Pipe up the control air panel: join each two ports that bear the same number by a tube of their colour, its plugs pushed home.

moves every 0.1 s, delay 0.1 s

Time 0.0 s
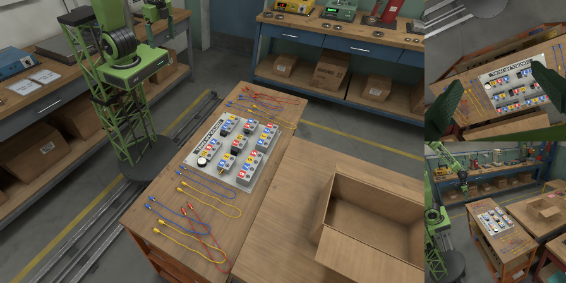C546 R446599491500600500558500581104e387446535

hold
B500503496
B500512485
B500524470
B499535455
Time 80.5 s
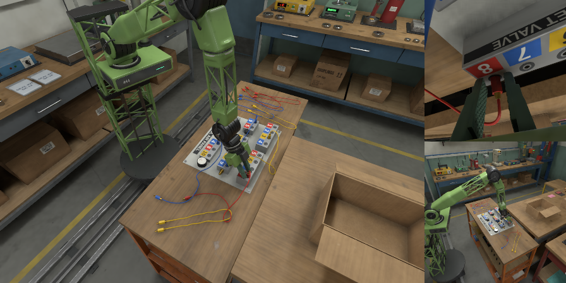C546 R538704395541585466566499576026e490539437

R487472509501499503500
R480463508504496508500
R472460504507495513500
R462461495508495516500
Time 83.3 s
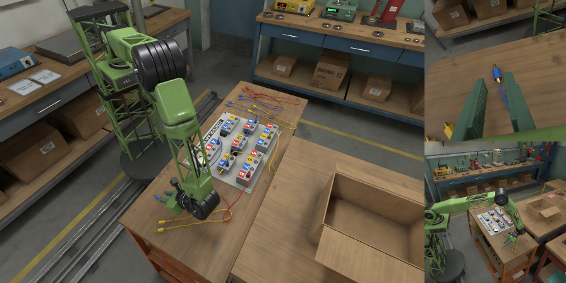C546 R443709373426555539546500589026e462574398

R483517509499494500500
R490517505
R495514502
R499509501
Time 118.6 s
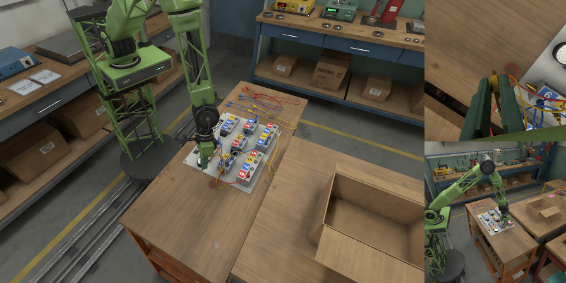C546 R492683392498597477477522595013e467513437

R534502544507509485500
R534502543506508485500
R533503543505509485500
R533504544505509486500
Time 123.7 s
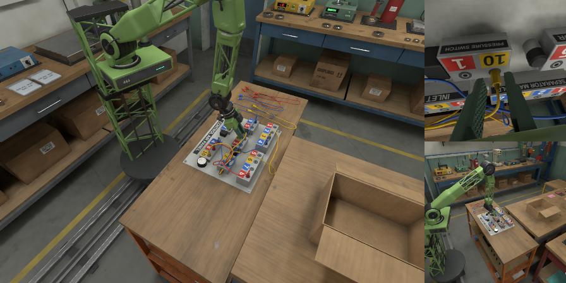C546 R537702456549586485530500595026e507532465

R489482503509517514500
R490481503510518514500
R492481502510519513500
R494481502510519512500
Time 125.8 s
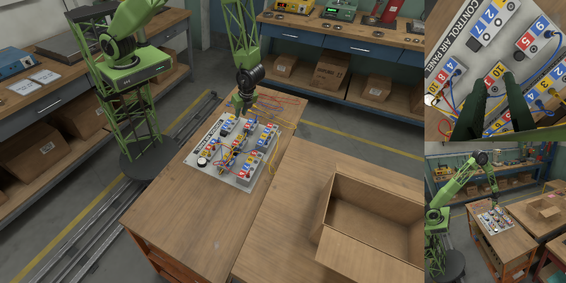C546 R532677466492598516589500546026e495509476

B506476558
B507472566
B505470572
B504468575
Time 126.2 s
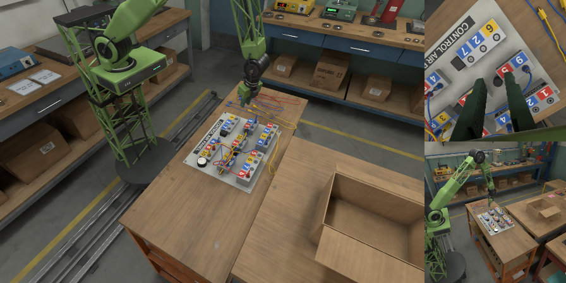C546 R539677487489598514579500562026e501509490

B502467576
B500467576
B499469573
B497472567
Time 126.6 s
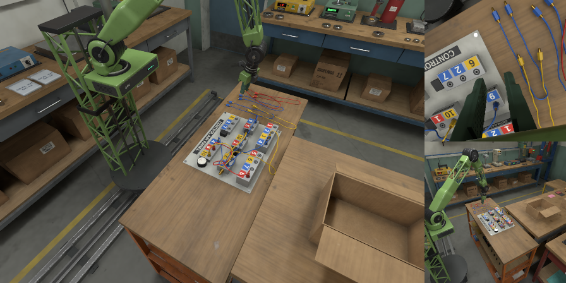C546 R539677517487598511563500578026e502509511

B496476559
B495480550
R500500500 B495484540
B497489529
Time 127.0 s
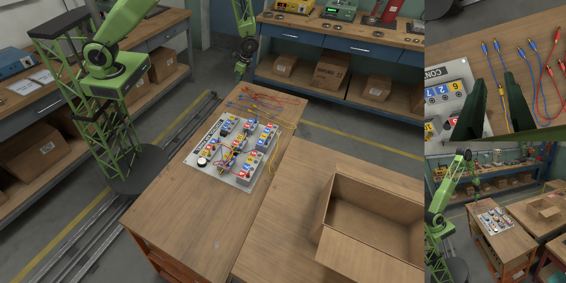C546 R533677540485598508548500588026e497509528

B498494516
hold
hold
hold
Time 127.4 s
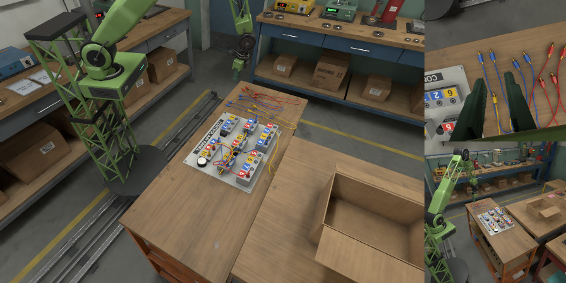C546 R531677546485599508545500589026e495509534

hold
hold
R510500492
R521500484500500501500
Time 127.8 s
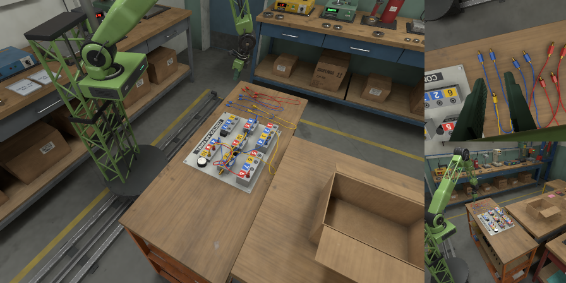C546 R531677545485598508545500589026e495509534

R528501477503502507500
R531501474505503512500
R536503471507503515500
R537505471509503517500
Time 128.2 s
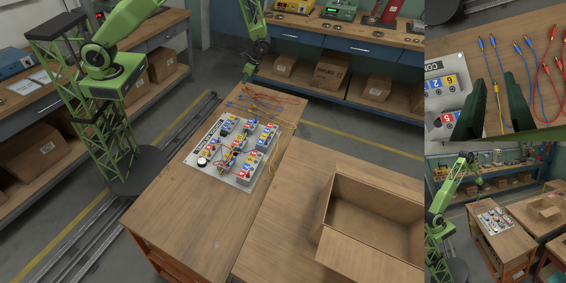C546 R544677535473595513547501588026e501515525

R533514474510502518500
R527524478510501517500
R519530484510500517500
R513532489510499517500
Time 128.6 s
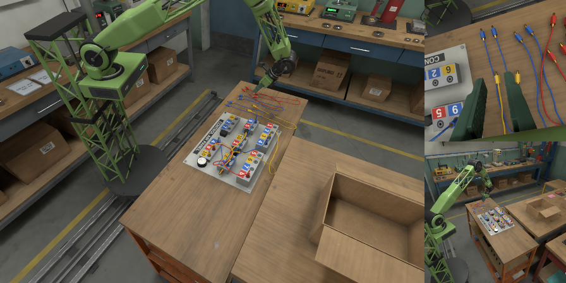C546 R558684525450582526549502587026e515538511

R509533492510498516500
R506533494510498515500
R505533495510498515500
R504533497508498511500
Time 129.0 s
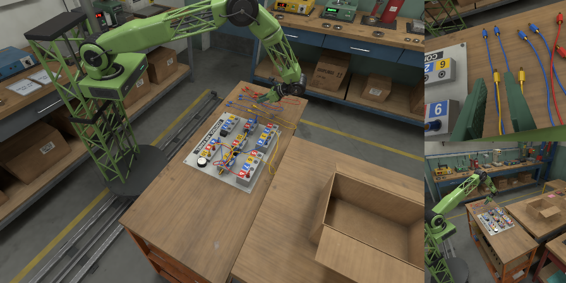C546 R562697521431563535546501589026e527567505

R503531498504499507500
R501519499
R500508500501500501500
hold
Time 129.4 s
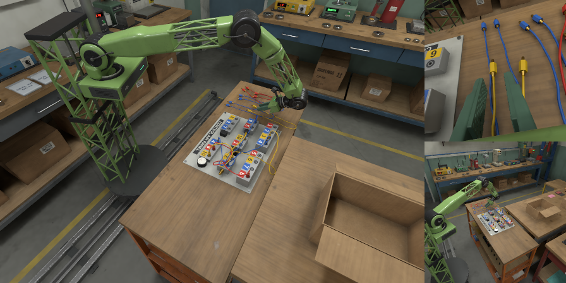C546 R563708520425555537545500589026e532588502

hold
hold
hold
hold
R501500500
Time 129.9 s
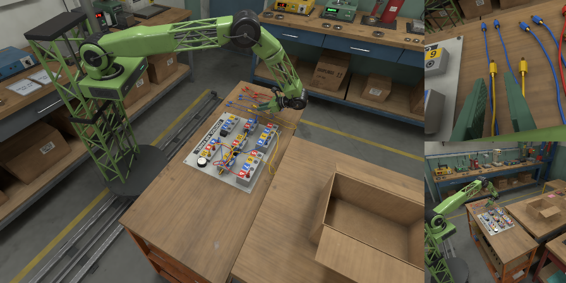C546 R563708520425554538545500589026e532588502

hold
hold
hold
R491501503499502499500
R482502507499504498500
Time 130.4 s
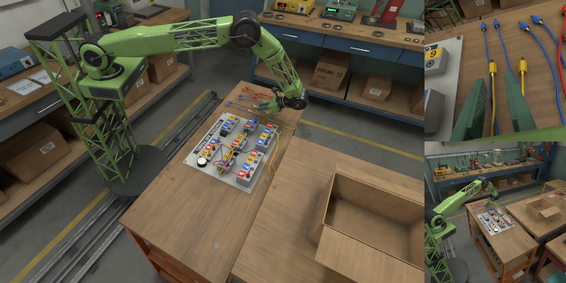C546 R563708520425554538545500589026e532589502

R478504509499504498500
R479509508499504498500
R484514506499504498500
R489514504
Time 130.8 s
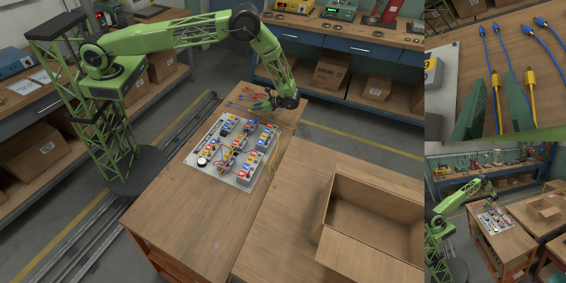C546 R554710524429557541550500587026e531581502

R494514503499501499500
R497512502
R499506500500500500500
hold
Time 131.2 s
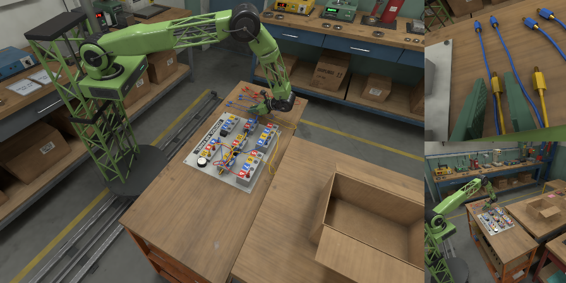C546 R551716525431558542552500585026e531583503

hold
R500500500500500500474
R500500500
hold
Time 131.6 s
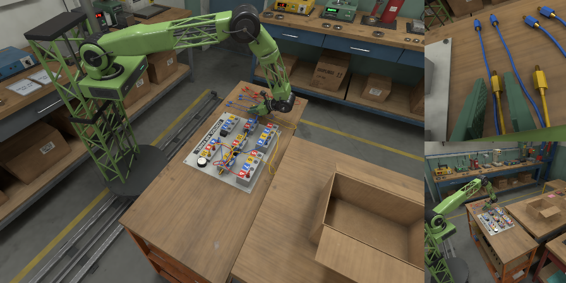C546 R551717525430558542552500585023e531583502

hold
hold
hold
hold
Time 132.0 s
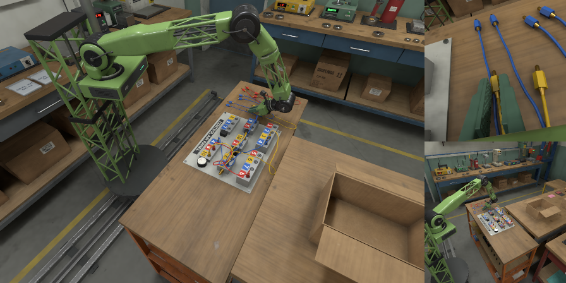C546 R551717525430558542552500585013e531583502

hold
R500485500
R500471500499500498500
R501468499496502490500
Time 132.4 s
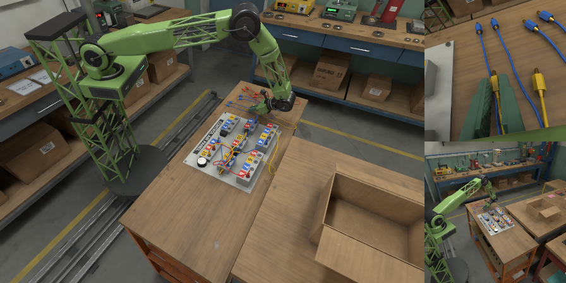C546 R551713525431558542552500585013e531581503

R503474498492504483500
R504475497490504480500
R504475497490503479500
R504475496489503479500
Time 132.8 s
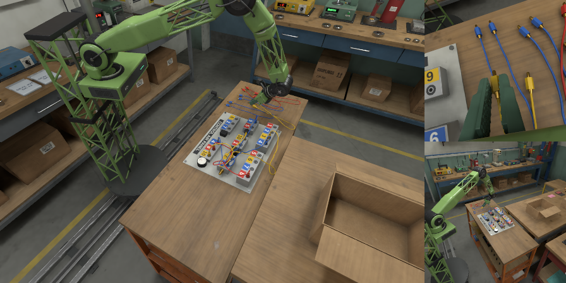C546 R552701524450578538556496583013e524557504

R503475495489503479500
R499474493489503479500
R495476489488503479500
R490479485488504479500
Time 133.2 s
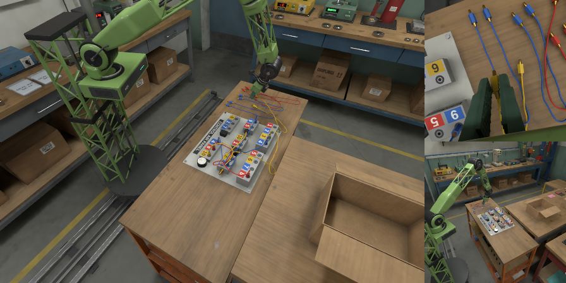C546 R553690521479594526557490581013e512532507

R485483481487504480500
R479489477486503481500
R476494477485502482500
R475501476484502484500
